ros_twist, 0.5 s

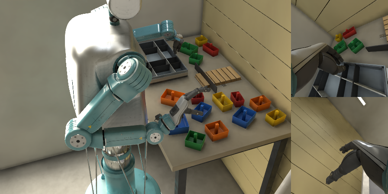R 307 -269 292, 99 0 -10, 10 0 99, 96, tips 15 -12 123, 21 106 124, 4 106 125. L 472 381 116, 0 6 -100, -72 -69 -4, 13, tips 15 -33 124, 21 -61 125, 4 -61 125. Base. Camera -184 -1142 1107, 23 75 -62, 95 -31 -3

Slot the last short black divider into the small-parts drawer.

right_twist: {linear: {x: 0.000, y: 0.000, z: 0.000}, angular: {x: 0.00, y: 0.00, z: 0.00}}
right_gripper: {position: 0.096}
right_thumb: {thumb_x: 0.000, thumb_y: 0.000, thumb_z: 0.000}
right_index: {index_x: 0.000, index_y: 0.000, index_z: 0.000}
right_middle: {middle_x: 0.000, middle_y: 0.000, middle_z: 0.000}
left_twist: {linear: {x: 0.105, y: -0.197, z: -0.001}, angular: {x: -0.06, y: 0.02, z: -0.82}}
left_gripper: {position: 0.014}
left_thumb: {thumb_x: 0.000, thumb_y: 0.000, thumb_z: 0.000}
left_index: {index_x: 0.000, index_y: 0.000, index_z: 0.000}
left_middle: {middle_x: 0.000, middle_y: 0.000, middle_z: 0.000}
cmd_vel: {linear: {x: 0.000, y: 0.000}, angular: {z: 0.000}}
